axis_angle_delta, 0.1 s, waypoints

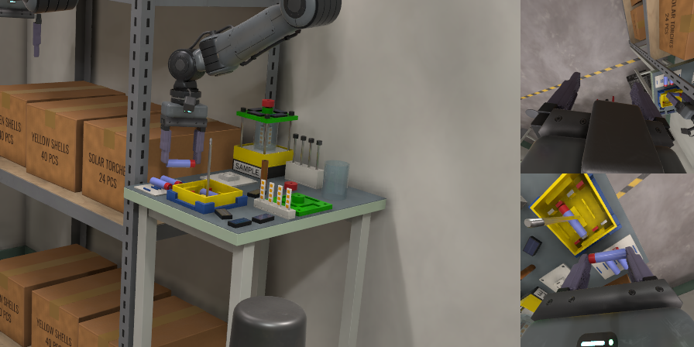R 262 -91 865, -7 3 -100, -13 99 4, 64. L 392 279 1072, 0 0 -100, 0 -100 0, 94. Base. Camera -1610 219 1339, 94 -25 -25, -24 -97 8

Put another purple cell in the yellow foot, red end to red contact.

right position: -1.4 -0.2 -0.1; rotation: 0.02 0.07 1.00 22.1; gripper: 5.5
left position: 0.1 0.0 0.0
base: 0.0 0.0 0.0
